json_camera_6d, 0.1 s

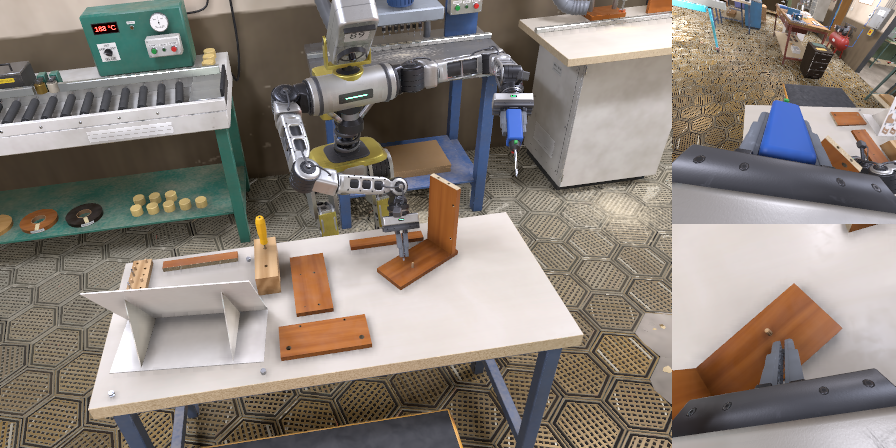R 213 91 1723, 12 99 5, -99 13 -6, 5. L 508 -265 1566, -10 88 -46, -99 -4 15, 42. Base. Camera 1194, -7 -79 -62
{"right": {"position": [0.213, 0.091, 1.723], "rotation": [0.068, 0.044, -0.997, -0.990, 0.128, -0.062], "gripper": 0.005}, "left": {"position": [0.508, -0.265, 1.566], "rotation": [-0.112, -0.466, -0.878, -0.989, -0.037, 0.146], "gripper": 0.042}, "base": [0.000, 0.000, 0.000]}

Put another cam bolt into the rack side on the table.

{"right": {"position": [0.213, 0.091, 1.723], "rotation": [0.064, 0.044, -0.997, -0.990, 0.128, -0.058], "gripper": 0.000}, "left": {"position": [0.502, -0.264, 1.564], "rotation": [-0.113, -0.448, -0.887, -0.988, -0.042, 0.147], "gripper": 0.032}, "base": [0.000, 0.000, 0.000]}
